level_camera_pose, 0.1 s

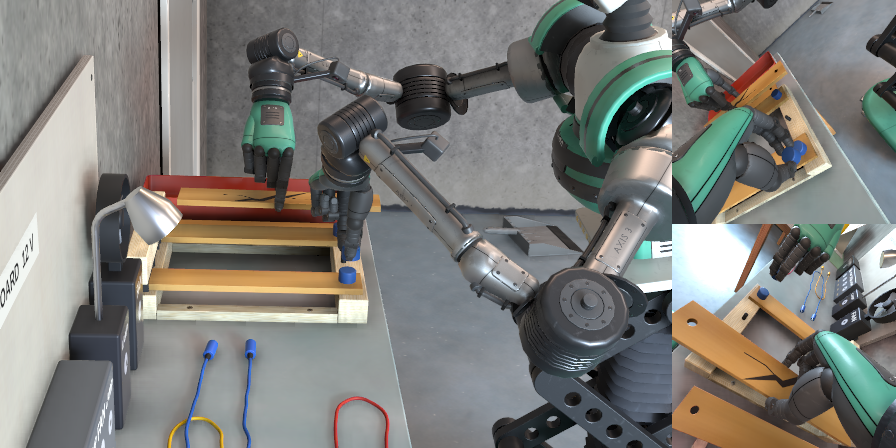R -56 566 1443, 1 100 0, 5 0 -100, 29, tips 16 17 124, 14 75 125, 6 45 62, -11 43 56, -22 42 51. L 46 554 1244, 0 100 0, 5 0 -100, 14, tips 15 -33 124, 24 -64 125, 6 -61 125, -10 -43 56, -22 -42 51. Base. Camera 1464, 2 39 92, 100 -5 0
R486642611501600500505500400029t500500500i500500500m500500500r500500500l500500500 L512639561500600500505500400014t500500500i500500500m500500500r500500500l500500500 B500500500

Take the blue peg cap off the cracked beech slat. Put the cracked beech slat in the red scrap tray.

R485642624500600500505500400013t501525494i503475494 L512639561500600500505500400001t502479492i498512496m500510496
